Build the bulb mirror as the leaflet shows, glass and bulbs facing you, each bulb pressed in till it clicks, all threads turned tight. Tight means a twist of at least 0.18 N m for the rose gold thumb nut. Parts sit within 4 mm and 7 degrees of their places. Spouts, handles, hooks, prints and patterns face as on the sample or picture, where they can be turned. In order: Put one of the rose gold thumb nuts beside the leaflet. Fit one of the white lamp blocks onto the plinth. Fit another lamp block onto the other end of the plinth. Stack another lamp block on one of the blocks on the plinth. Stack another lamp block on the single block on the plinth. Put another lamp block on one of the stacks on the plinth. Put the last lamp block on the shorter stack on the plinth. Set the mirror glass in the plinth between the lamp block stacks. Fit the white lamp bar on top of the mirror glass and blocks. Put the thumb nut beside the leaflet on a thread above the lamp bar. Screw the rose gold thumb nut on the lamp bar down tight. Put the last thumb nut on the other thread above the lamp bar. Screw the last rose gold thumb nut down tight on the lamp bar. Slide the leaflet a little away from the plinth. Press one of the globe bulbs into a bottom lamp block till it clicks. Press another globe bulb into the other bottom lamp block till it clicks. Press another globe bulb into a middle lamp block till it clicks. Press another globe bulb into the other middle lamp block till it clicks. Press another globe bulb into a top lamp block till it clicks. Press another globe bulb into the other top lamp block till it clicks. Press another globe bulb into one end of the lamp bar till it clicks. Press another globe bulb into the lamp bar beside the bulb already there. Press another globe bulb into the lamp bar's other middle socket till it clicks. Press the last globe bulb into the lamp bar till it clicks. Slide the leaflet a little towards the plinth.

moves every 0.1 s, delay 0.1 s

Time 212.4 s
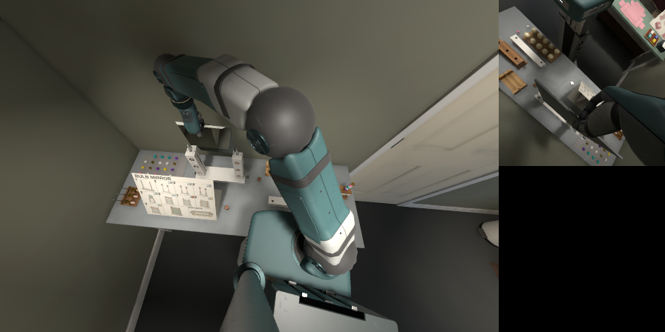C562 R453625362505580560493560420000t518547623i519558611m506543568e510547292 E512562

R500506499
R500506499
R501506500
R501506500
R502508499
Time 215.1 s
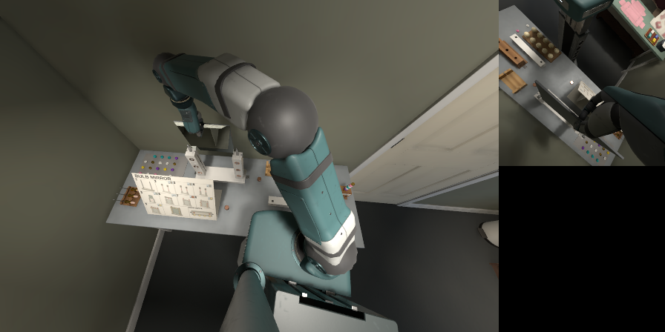C562 R453623362505580560493561421000t515546623i519558610m506543568e510546292 E512562

R500500501
R499503502
R499504502500501499500
R499504502
R499505501500501500500
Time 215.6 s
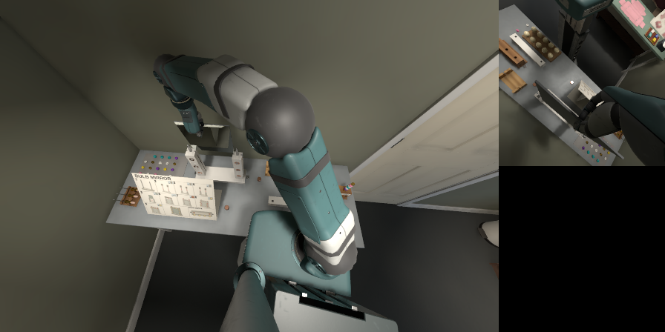C562 R452625363505580560493560421000t515546623i519558611m506543568e510547293 E512562

R500506500
R501505499
R501505499
R501506499
R501507499
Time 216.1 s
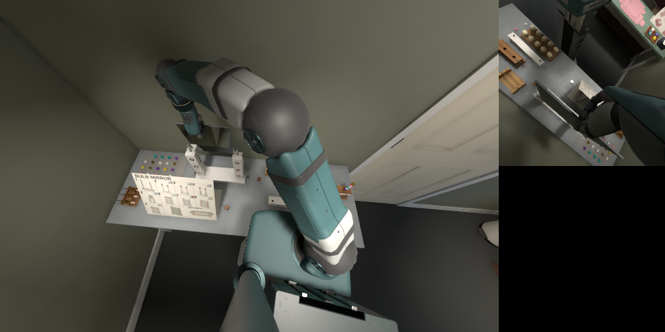C562 R452628363506580560492560421000t515546623i519558610m506543568e509548294 E512562

R502508501
R503508502
R503508502
hold
hold
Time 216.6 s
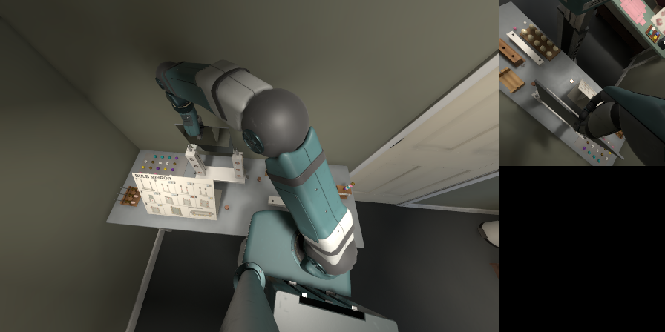C562 R451629363506580560492561421000t515546623i519557609m506543568e508549294 E512562

hold
R503503502
R503500502
R503497502
R502493501
R502489500
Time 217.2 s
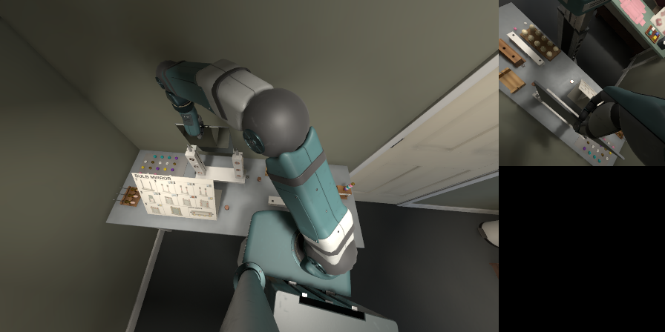C562 R452629363506580560492560421000t515546623i519557610m506543568e509548294 E512562

R501487499
R500489499
R500491499
hold
hold
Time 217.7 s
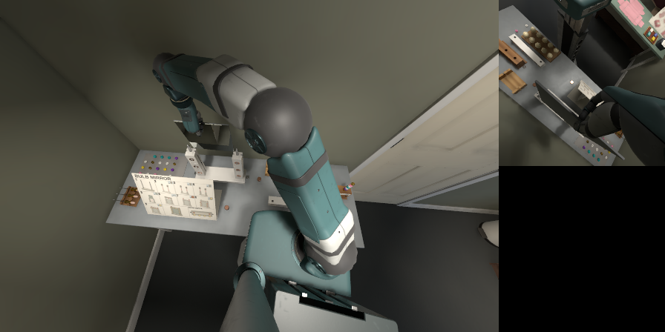C562 R452624363506580560492560421000t515546623i519558610m506543568e509548293 E512562

hold
hold
hold
hold
hold
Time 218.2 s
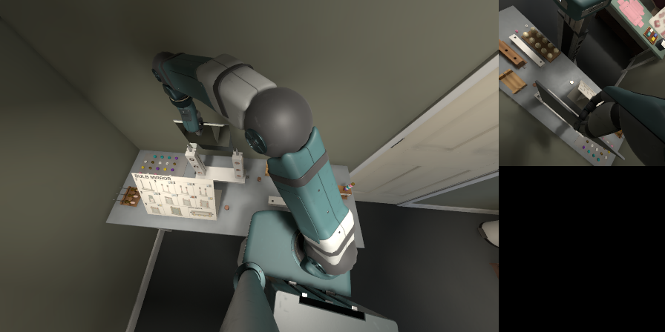C562 R452624363506580560492560421000t515546623i519558610m506543568e509548293 E512562

R500500498
R500501496
R501503493
R501504492500499500500
R501505494
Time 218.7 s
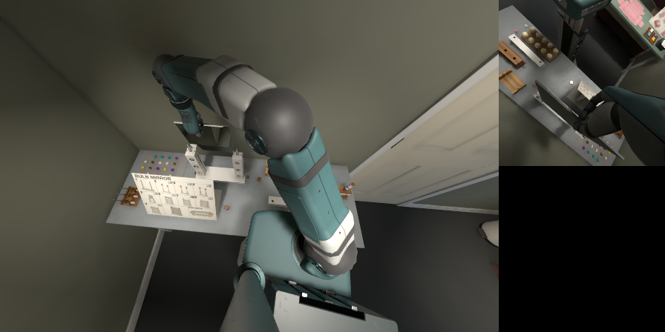C562 R452625362506580560492560421000t516546623i519558610m506543568e509547292 E512562

R500505497
R500506499
R501506499
R501505499
R501505499
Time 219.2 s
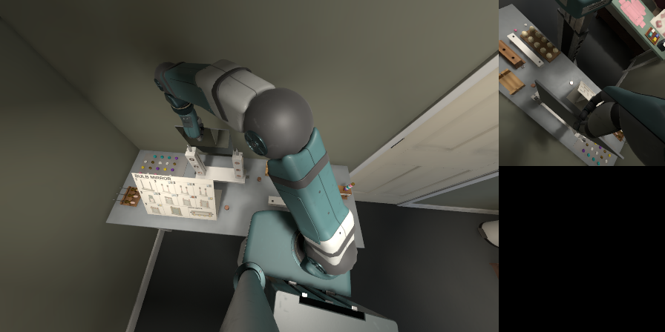C562 R452629360506580560493560420000t516546623i519558610m506543568e509547292 E512562

R501505500
R501505500
hold
R503504501
hold
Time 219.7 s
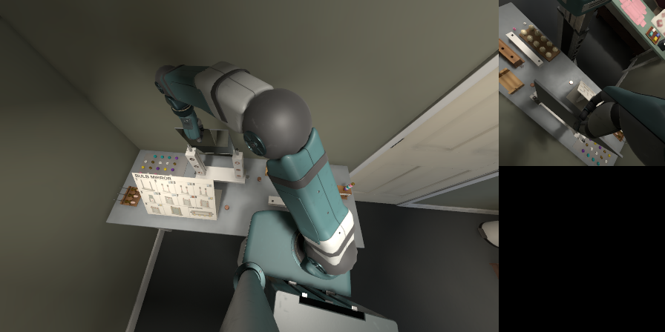C562 R451630360505580560493560421000t515546623i519557610m506543568e509547293 E512562

hold
R503504505
R502505508500501500500
R502506511
R503507512499502499500
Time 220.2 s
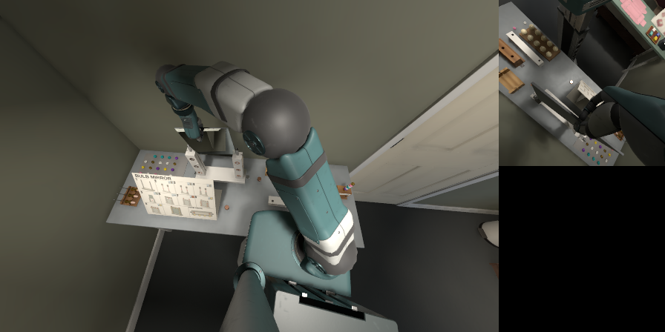C562 R451630362505580560492561421000t515546623i519557609m506543568e508548294 E512562

R503508512
R503511512500502500500
R503510513
R503509513
R504508512499501500500
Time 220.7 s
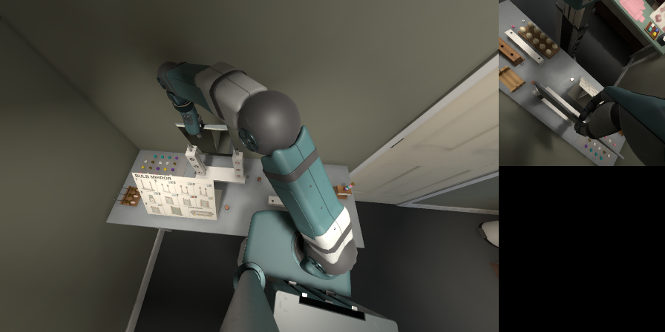C562 R450631368507580560490561421000t513546623i519557609m506543568e506553298 E512562

R504507510
hold
R505507503500500500500
hold
hold
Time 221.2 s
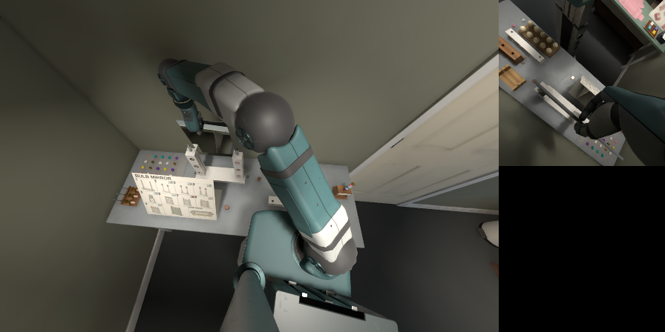C562 R450632370508580560489560421000t513545623i519557609m506543568e506554300 E512562

R505503502
R505499502
R504494501
R503490500
R501486500
